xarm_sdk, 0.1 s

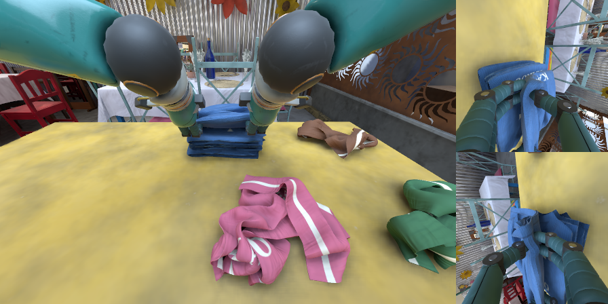R 570 -66 906, 79 1 -61, -61 1 -79, 2, tips 0 -7 145, 12 10 146, -12 13 145. L 572 85 902, 79 -1 -61, 61 -1 79, 0, tips 0 0 143, 12 -17 145, -12 -18 145. Base. Head 0 35. Camera 196 0 1058, 82 0 -57, 0 -100 0
right.set_servo_cartesian([570.2, -65.5, 905.8, -127.6, 0.7, -89.7])
right.set_gripper_position(12)
right.move_thumb(0.0, -7.1, 145.2)
right.move_index(11.5, 10.0, 146.2)
right.move_middle(-11.5, 13.4, 144.8)
left.set_servo_cartesian([572.0, 85.0, 902.4, 127.7, -0.1, 89.5])
left.set_gripper_position(3)
left.move_thumb(0.0, 0.2, 143.2)
left.move_index(11.5, -16.6, 145.3)
left.move_middle(-11.5, -18.1, 144.9)
base.move(0.0, 0.0, 0.0)
head.move(0.0, 34.9)

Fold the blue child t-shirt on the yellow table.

right.set_servo_cartesian([570.0, -66.6, 906.6, -134.7, 0.7, -89.8])
right.set_gripper_position(3)
right.move_thumb(0.0, 16.9, 130.9)
right.move_index(11.5, -9.6, 137.3)
right.move_middle(-11.5, -1.0, 139.0)
left.set_servo_cartesian([571.1, 85.0, 902.6, 134.9, -0.3, 89.4])
left.set_gripper_position(0)
left.move_thumb(0.0, -18.1, 131.2)
left.move_index(11.5, 1.0, 138.3)
left.move_middle(-11.5, -3.6, 139.5)
base.move(0.0, 0.1, 0.0)
